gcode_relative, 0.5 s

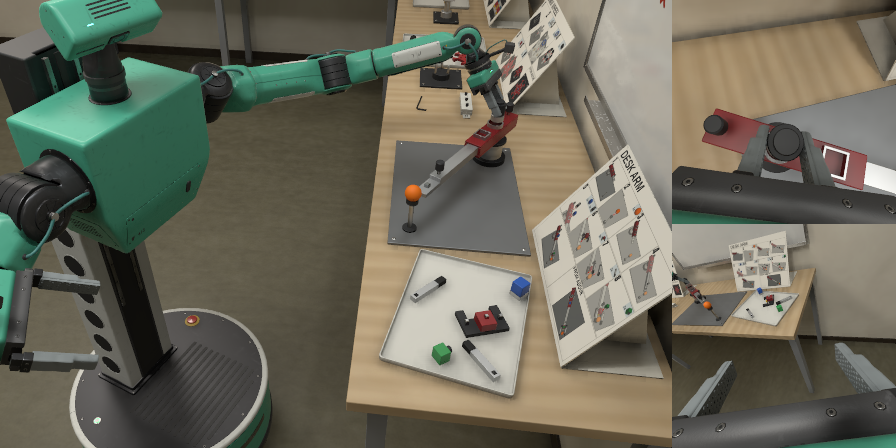R 404 -414 349, 62 64 -44, 67 -73 -12, 110. L 652 768 170, 57 -3 -82, -6 -100 0, 33. Base. Camera 930 -722 938, -36 69 -63, 88 47 1

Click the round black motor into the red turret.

T2 G91 G1 X-1.9 Y1.4 Z-18.2 A0.0 B0.0 C0.0 S0.3
